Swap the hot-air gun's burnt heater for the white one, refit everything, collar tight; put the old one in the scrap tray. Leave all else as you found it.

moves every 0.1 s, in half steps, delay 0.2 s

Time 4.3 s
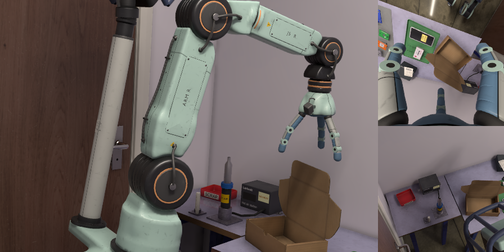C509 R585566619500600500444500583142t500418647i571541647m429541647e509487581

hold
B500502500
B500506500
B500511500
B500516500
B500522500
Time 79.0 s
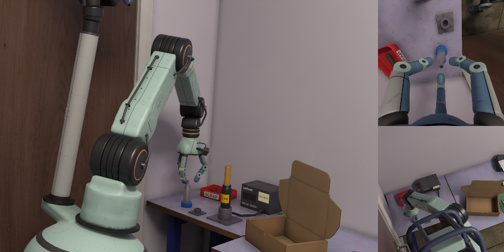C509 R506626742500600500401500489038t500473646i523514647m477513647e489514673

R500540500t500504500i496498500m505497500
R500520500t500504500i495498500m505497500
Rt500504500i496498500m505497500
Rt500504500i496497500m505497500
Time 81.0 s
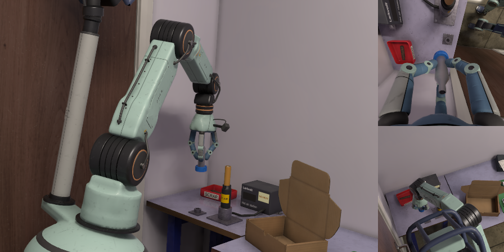C509 R517600732500600501410501457018t500483646i516509647m486507646e489502657

R563448438499470498500
R560466441499474498500
R546498458499480498500
R530526473500486500500
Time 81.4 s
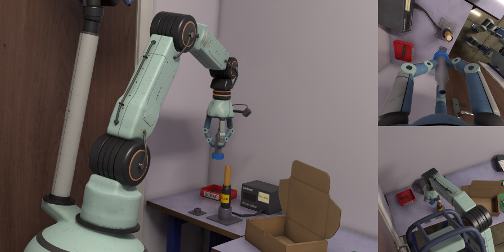C509 R530586719500600501423501436018t500483646i516509647m486507646e490497646

R514536489
R503534497
R498520501499500498500
hold
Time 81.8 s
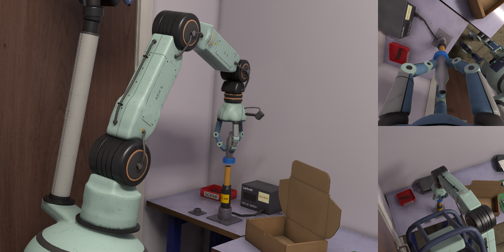C509 R538590713500600501431500428018t500483646i516509647m486507646e492497644

R500500500
hold
hold
R499502498
R496504495
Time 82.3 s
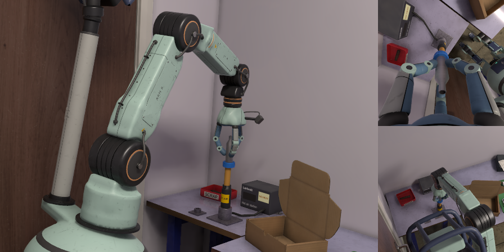C509 R538592713500600500431500428018t500483646i516509647m486507646e493497645

R497508497
R499510498
R500512500
R500510500
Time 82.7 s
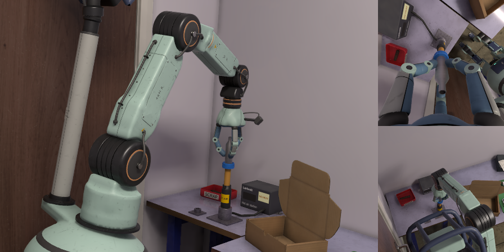C509 R537593712500600500431501428018t500483646i516509647m486507646e493497645

R500506500
hold
hold
R500518500
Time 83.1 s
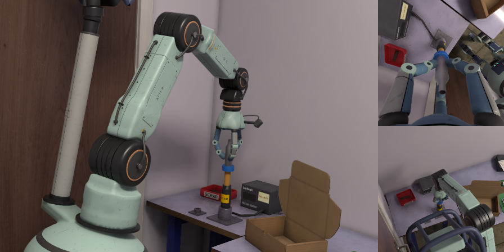C509 R537595712500600500431500428018t500483646i516509647m486507646e493497645

R500536500
R501546502
R501546502
R500540500
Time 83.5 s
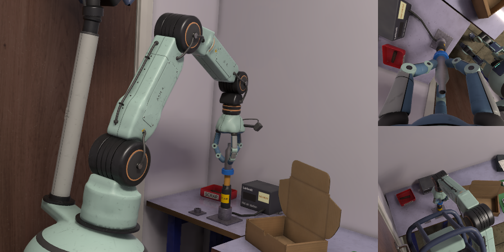C509 R537599712500600500431500428018t500483646i516509647m486507646e494498647

R500530500
R500522500i480489488m520491489
R500516500
R500508500
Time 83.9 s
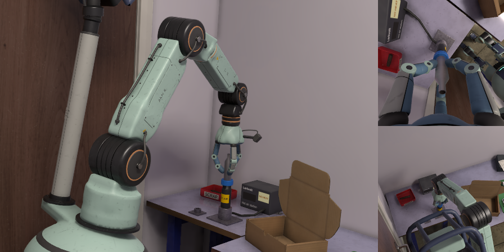C509 R537608712500600500431500428018t500483646i516509646m486507646e496501650

hold
hold
Rt500507497i490494495m510495495
Rt500501500i499500500m501500500
Rt500498500i502501500m498501500
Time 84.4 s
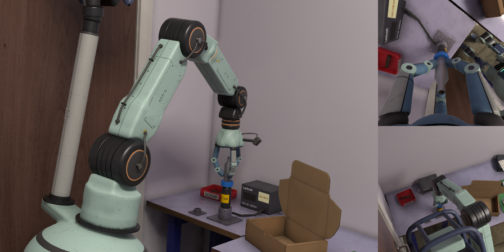C509 R537610712500600500431501428018t500483646i516508646m486508647e497501650

Rt500496500i503502500m497502500
Rt500489500i508505500m489506500
Rt500486500i511507499m486508499
Rt500491500i508505500m490506500
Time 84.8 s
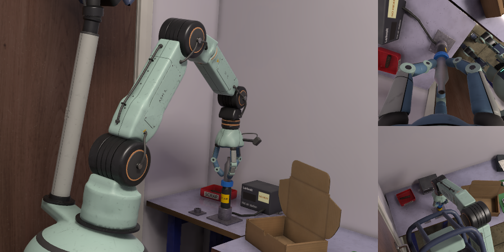C509 R537610712500600500431501428023t500481646i518510647m484509647e497501650

Ri504503500m496503500
R500500500
hold
hold
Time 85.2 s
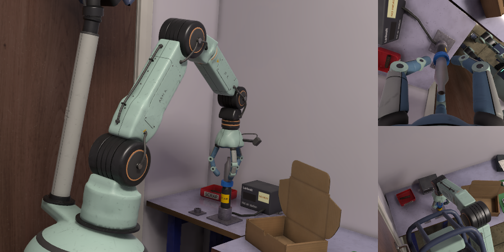C509 R537610712500600500431500428047t500469646i528516646m472516647e497501650

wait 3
R500506500
R500516500
R503524500500498500500
R503526500
R500526500500498500500t500504500i496498500m504498500
R500524500
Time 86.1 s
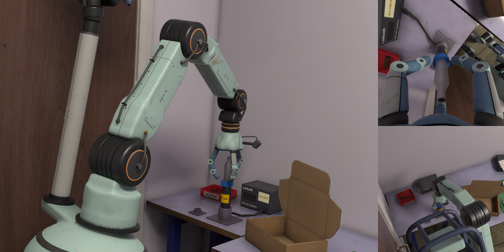C509 R537613712500600500431500427047t500469646i528516646m472516647e497502651

R501518502t500504500i496498500m504497500
Rt500504500i496498500m504497500
Rt500504500i496498500m504497500
R500500500t500504500i501500500m504498500
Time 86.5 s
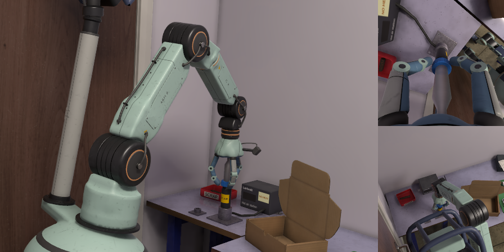C509 R537618712500600500432500427040t500472646i524514646m476514647e499504653

Rt500504501i501500500m501500500
Rt500506498i489494496m510495496
Rt500512494i480489491m518490491
R500500500500514500500t500513493i479488489m520488489
R500500500500542500500i480489490m519489490
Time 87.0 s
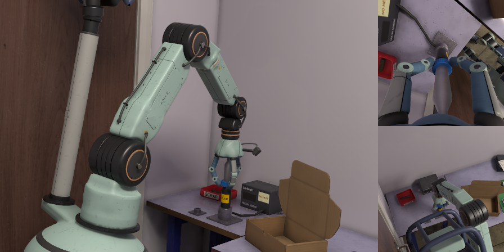C509 R538618713500600500432500427034t500477647i523514647m479512647e499504653

R500500500500570500500
R502500499500590500500
R502500499500602500500
R500500500500606500500t500515493i478488489m521488488
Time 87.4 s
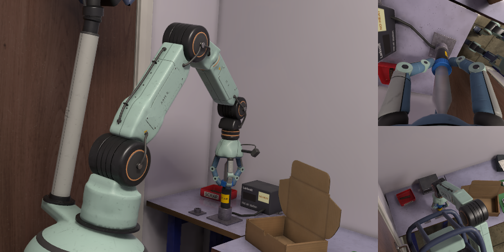C509 R538618712500600500414500450032t500477646i522512646m480511646e499504653

R499500498500606500500t500517492i476487487m524487487
R499500498500606500500t500519491i473486485m526486485
R499500498500604500500
R499500498500606500500
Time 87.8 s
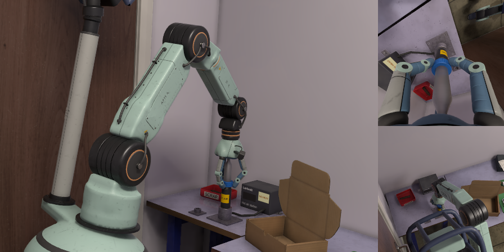C509 R538618712500600500403500525031t500477646i522512646m480511646e499504654

R499500498502604499500i474486485
R497500500502606499500
R497500500501606502500
R497500500501604502500
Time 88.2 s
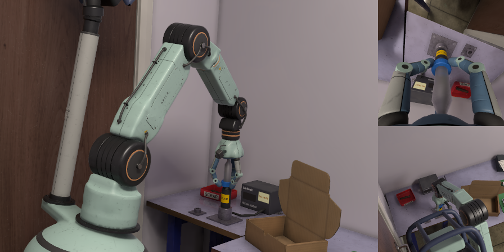C509 R538618712500600500449501586031t500477646i521512646m480511646e499504653

R497500500500604500500
R496500501500604500500
R496500501500606500500
R497500503500606500500
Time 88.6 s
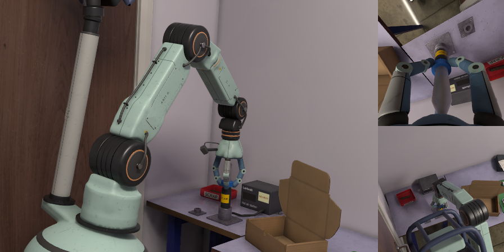C509 R538618712500600500526500597031t500477646i521512646m479511646e499504653

R497500503500606500500
R497500503502606499500
R497500503502604499500
R497500503501604502500
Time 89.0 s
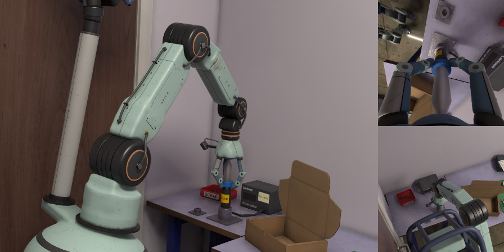C509 R537618712500600499587500549031t500477646i521513646m479511646e499504654

R498500504501606502500
R500500503500606500500
R500500503500604500500
R500502503502604499500
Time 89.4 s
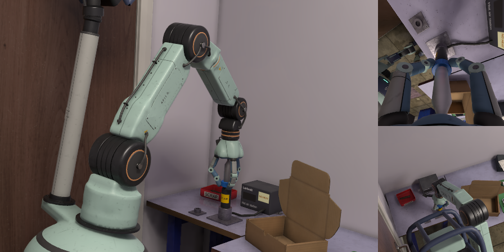C509 R537619712500600500596500473031t500478645i521513646m479511646e499504654

R500502503502606499500
R500500503500606500500
R501502502500604500500
R501502502500606500500
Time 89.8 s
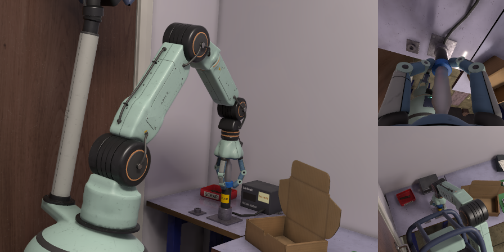C509 R537619712500600500548500412031t500478645i521513646m479512646e499504654

R501500502502590499500t500510496i486492494m514492493
R501502502502564499500t500501500i499500500m500500501
R501502502500536500500t500498500i502501500m498501500
Rt500496500i503502500m497502500
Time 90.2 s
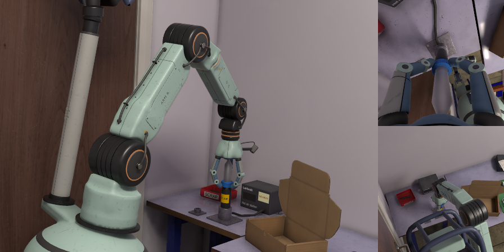C509 R537619712500600500476500403032t500478646i521513646m479512646e499504654

R500502500500502500500t500492500i506503500m493504500
Rt500492501i506504500m492504500
Ri503502500m495502500
Ri501500500m499501500
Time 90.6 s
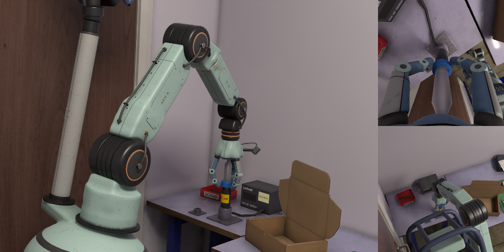C509 R538619713500600500461500408041t500473646i525515647m476514647e499504654

R500500500500484500500
R500500500500456500500
R500500500500428500500
R500502500500408500500
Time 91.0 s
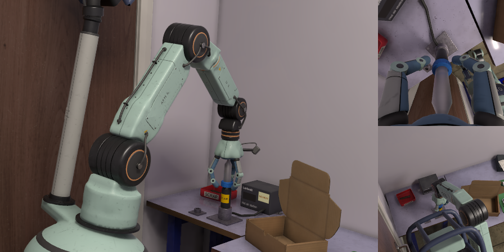C509 R537619713500600500465500406050t500467647i529517647m471517647e499504654

R500502500500396500500
R497500500500392500500
R497500500500392500500
R500500500500392500500
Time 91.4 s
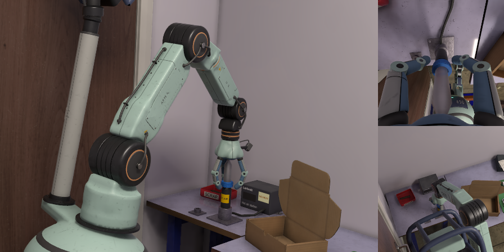C509 R537619713500600500529500404050t500467647i529516647m471517647e499504654

R500500500500392500500
R500500500500392500500
R499500498500392500500
R500500497500392500500
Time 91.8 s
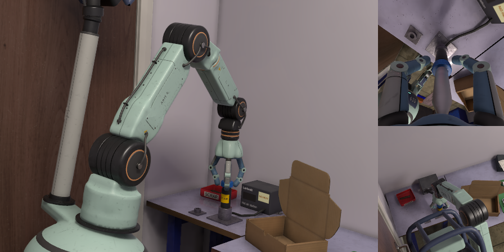C509 R537619712500600500589500455050t500467647i529516647m471517647e499504654

R502500499499392498500
R502500499499392498500
R500500500498392501500
R500500500498392501500
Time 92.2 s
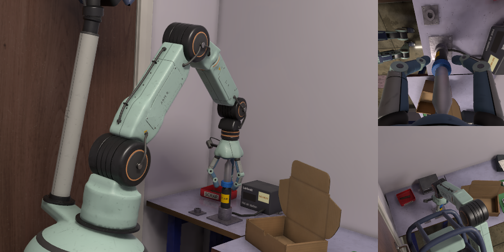C509 R537619712500600500594500534050t500467647i529516647m471517647e499504653

R500502500500392500500
R500500500500392500500
R502500499500392500500
R503500500500392500500
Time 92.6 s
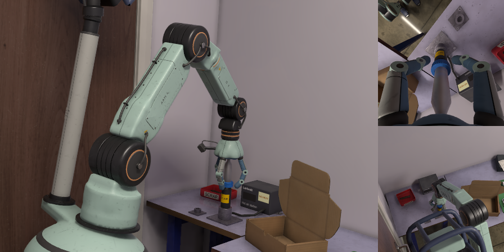C509 R537619712500600500540500592050t500467647i529516647m471517647e499504654

R501500502500392500500
R500500500499392498500
R500500500499392498500
R500500500500392500500
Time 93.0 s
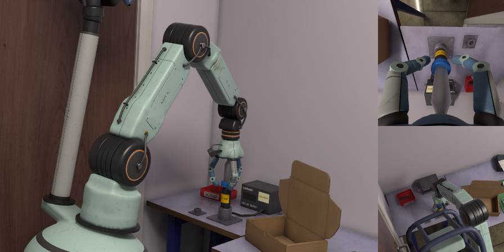C509 R537619712500600500461500592050t500467647i529516647m471517647e499504653

R501500502500392500500
R501500502500392500500
R500500500500394500500
R500500500500394500500
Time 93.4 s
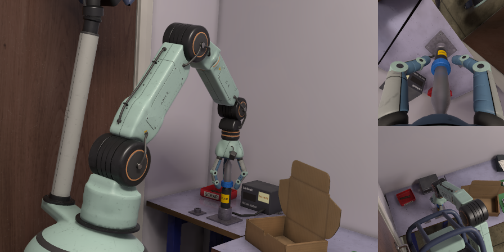C509 R538619712500600500406500534050t500467647i529516647m471517647e499504653

R500500500500408500500t500505500i496498500m505497500
R498500501500434500500
R500500500500464500500t500506500i496498500m505497500
R500500500t500505500i496498500m505497500
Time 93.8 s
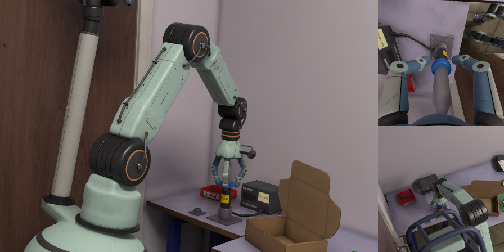C509 R538619712500600500408500460048t500468647i528516647m472516647e499504654

Rt500505500i496498500m505497500
Rt500505500i496498500m505497500
Rt500504499i496497499m505497498
R500500500500516500500t500512494i485491493m515491492
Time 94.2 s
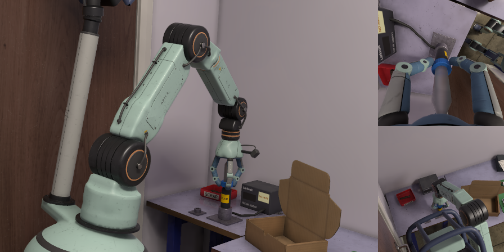C509 R538619712500600500416500446035t500475647i523514647m479513647e499504654

R500500500500544500500t500520490i476486486m524486485
R502500499500572500500t500522489i473485484m526484483
R502500499500592500500m525484484
R500498497500604500500i474486485
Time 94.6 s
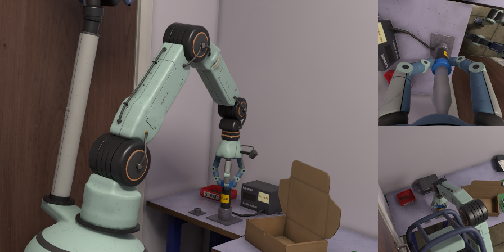C509 R538619712500600500406500466032t500477646i522512646m481512646e499504654

R499498498500608500500
R499500498500608500500
R499500498500606500500
R499500498500606500500
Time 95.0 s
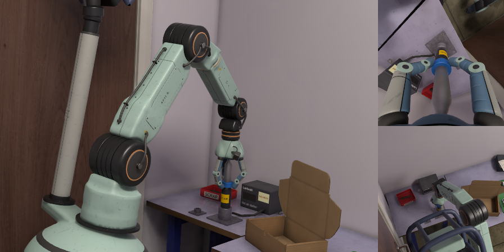C509 R538619712500600500409500542031t500477646i522512646m480512646e499504654

R497500500500608500500
R497500500500608500500
R497500500501608502500
R497500500501608502500
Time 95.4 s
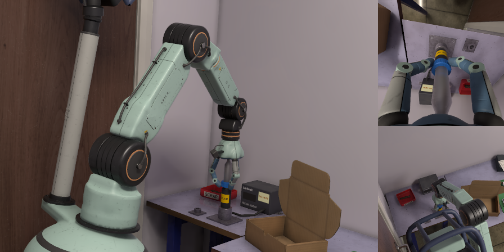C509 R538619712500600500467500594031t500477646i521512646m480512646e499504654

R497500500500608500500
R496500501500608500500
R496500501500608500500
R497500503500608500500
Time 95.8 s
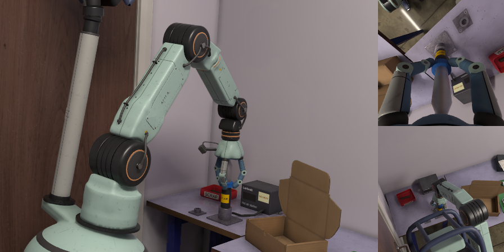C509 R538619712500600500546500589031t500477646i521513646m480512646e499504654

R497500503500610500500
R497500503503610500500
R497500503503608500500
R498500504500606500500
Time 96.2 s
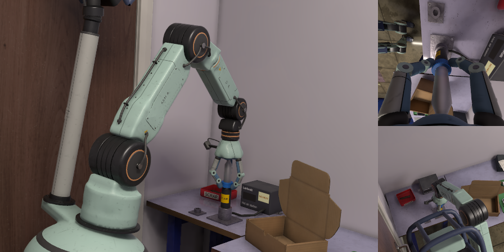C509 R537619712500600499596500527031t500477646i521513646m479512646e499504654

R498500504500606500500
R500500503502608499500t500520490i476484485
R500500503502610499500
R500500503500608500500
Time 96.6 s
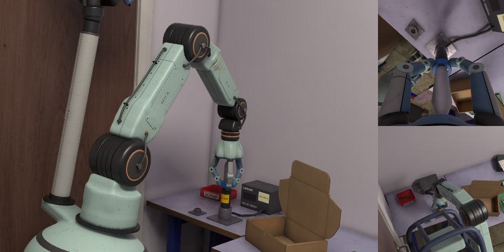C509 R537619712500600500586500449031t500478646i521513646m479512646e499504654

R500500503500608500500
R500500503500608500500
R501500502502608499500
R501500502502592499500t500510496i487492494m514492494
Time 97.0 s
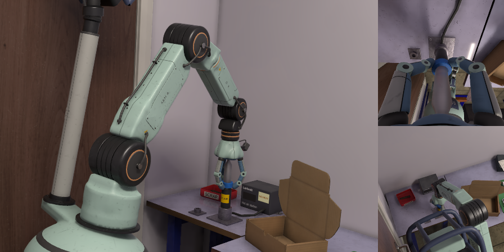C509 R537619712500600500522500403031t500478646i521513646m480512646e499504654

R501500502500566500500t500501500i499500500m500499500
R501502502500538500500t500498500i501501500m498501500
Rt500496500i503502500m496501500
Rt500492500i506503500m493503500
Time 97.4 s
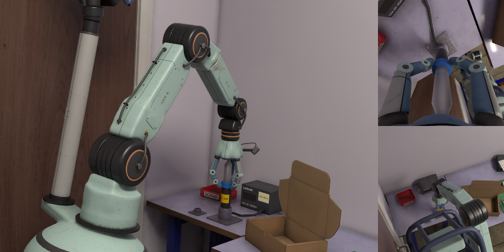C509 R537619712500600500464500407034t500476647i523513647m479514647e499504654

R500502500t500492500i507504500m493503500
Rt500495500i503502500m496502500
hold
R500502500500484500500i499499500
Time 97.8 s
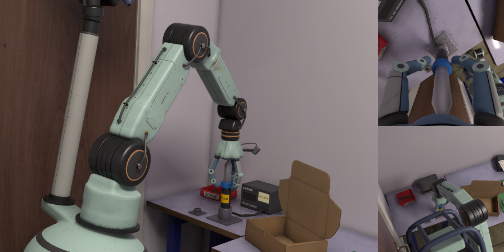C509 R537619713500600500461500408049t500468647i529517647m472517647e499504654

R500502500500456500500
R500502500500428500500
R497502500498406501500
R497502500498396501500
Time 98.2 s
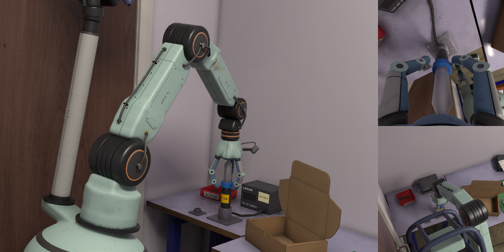C509 R537619713500600501481501402050t500467647i529516647m472517647e499504654

R500502500500392500500
R500502500500392500500
R500502500500390500500
R500502500500390500500
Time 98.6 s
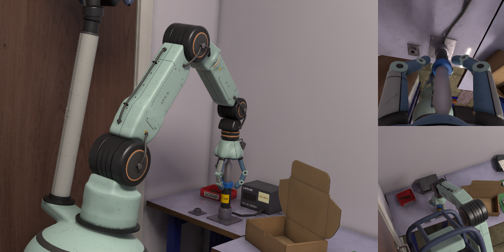C509 R537619713500600500555500416050t500467647i529516647m472517647e499504654

R499500498500392500500
R499500498500392500500
R500502500500392500500
R502502499500392500500
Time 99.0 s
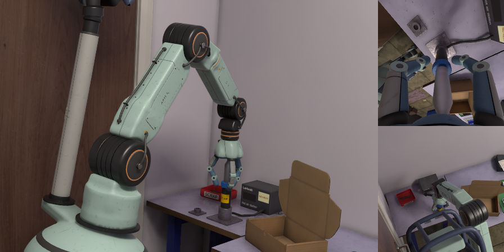C509 R537619712500600500598500483050t500467647i529516647m472517647e499504654

R502500499500392500500
R500500500500392500500
R500502500499394498500
R500502500499394498500
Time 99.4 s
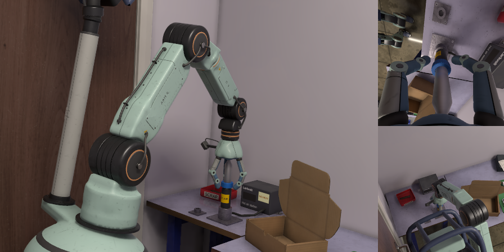C509 R537619712500600500580500560050t500467647i529516647m472517647e499504653

R502500499498394501500
R502500499498392501500
R501500502500392500500
R501500502500392500500
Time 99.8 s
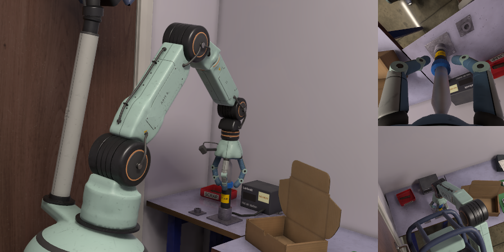C509 R537619712500600500513500599050t500467647i529516647m472517647e499504654

R500500500500392500500
R500500500500392500500
R501500502499394498500
R501500502499392498500
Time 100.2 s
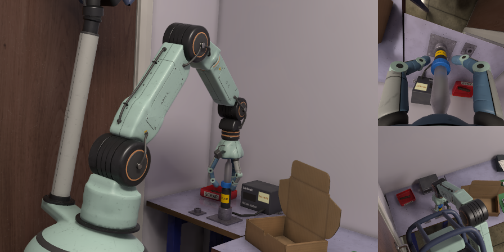C509 R537619712500600500437500578050t500467647i529516647m472517647e499504654

R500500500500392500500
R500500500500394500500
R500500500500394500500
R500500503500408500500t500505500i496498500m505497500
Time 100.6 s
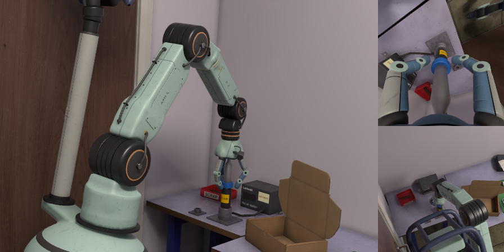C509 R537619712500600500400500508050t500467647i529516647m472517647e499504654

R501500502500436500500
R500500500500464500500t500505500i496498500m505497500
Rt500505500i496498500m505497500
R500500500500498500500t500505500i496498500m505497500
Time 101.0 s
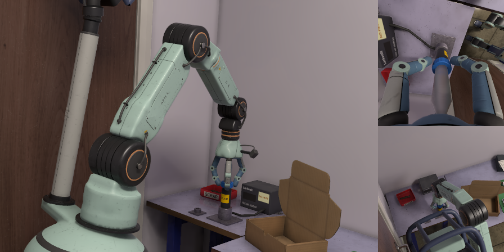C509 R538619712500600500413500451041t500472647i525515647m476514647e499504654

Rt500505500i499500500m505497500
R500500500t500504498i494496497m506496497
R500500500500516500500t500511495i484491493m515491492
R500500500500544500500t500515493i479488490m520488489
R502500499500572500500m519489490
